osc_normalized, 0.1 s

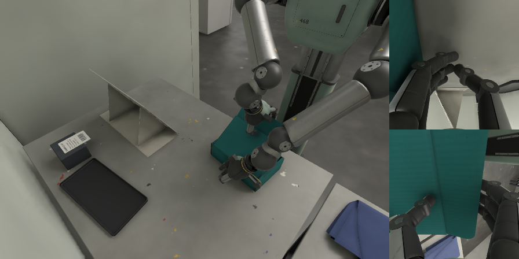R 488 19 992, -54 4 -84, -84 6 54, 65, tips 0 -42 145, 23 42 147, 0 42 147, -23 41 147. L 681 0 837, 9 -53 -84, 100 8 6, 0, tips 0 8 145, 23 -2 146, 0 -6 147, -23 -17 146. Base. Camera 1100 263 1583, -50 -49 -71, -68 73 -3

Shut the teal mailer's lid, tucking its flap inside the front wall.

[-0.016, 0.002, 0.006, -0.002, 0.005, -0.003, 0.00, 0.000, 0.000, 0.000, 0.000, 0.000, 0.000, 0.000, 0.000, 0.000, 0.000, 0.000, 0.000, 0.000, 0.000, 0.000, 0.000, 0.000, 0.000, 1.00, 0.000, 0.000, 0.000, 0.000, 0.000, 0.000, 0.000, 0.000, 0.000, 0.000, 0.000, 0.000, 0.000, 0.000, 0.000]
